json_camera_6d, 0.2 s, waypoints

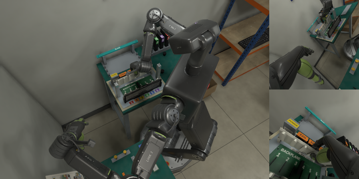R 2 -109 1308, 3 50 86, -46 -76 46, 7, tips 15 38 124, 23 60 126, 6 60 125, -11 43 56, -22 42 51. L -239 217 890, 4 52 85, 0 85 -52, 96, tips 15 12 123, 21 -106 124, 4 -106 125, -13 -107 122, -28 -104 102. Base. Camera 1136, -2 -53 -85
{"right": {"position": [0.002, -0.109, 1.308], "rotation": [-0.889, 0.408, -0.208, -0.457, -0.762, 0.459], "gripper": 0.007, "thumb": [0.015, 0.038, 0.124], "index": [0.023, 0.060, 0.126], "middle": [0.006, 0.060, 0.125], "ring": [-0.011, 0.043, 0.056], "little": [-0.022, 0.042, 0.051]}, "left": {"position": [-0.239, 0.217, 0.890], "rotation": [0.999, -0.021, -0.034, 0.000, 0.854, -0.521], "gripper": 0.096, "thumb": [0.015, 0.012, 0.123], "index": [0.021, -0.106, 0.124], "middle": [0.004, -0.106, 0.125], "ring": [-0.013, -0.107, 0.122], "little": [-0.028, -0.104, 0.102]}, "base": [0.000, 0.000, 0.000]}

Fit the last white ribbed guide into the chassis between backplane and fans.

{"right": {"position": [0.002, -0.103, 1.321], "rotation": [-0.890, 0.401, -0.218, -0.455, -0.744, 0.489], "gripper": 0.000, "thumb": [0.017, 0.054, 0.119], "index": [0.022, 0.051, 0.123], "middle": [0.006, 0.054, 0.122], "ring": [-0.011, 0.044, 0.055], "little": [-0.021, 0.041, 0.051]}, "left": {"position": [-0.239, 0.217, 0.890], "rotation": [0.999, -0.021, -0.034, 0.000, 0.854, -0.521], "gripper": 0.096, "thumb": [0.015, 0.012, 0.123], "index": [0.021, -0.106, 0.124], "middle": [0.004, -0.106, 0.125], "ring": [-0.013, -0.107, 0.122], "little": [-0.028, -0.104, 0.102]}, "base": [0.000, 0.000, 0.000]}
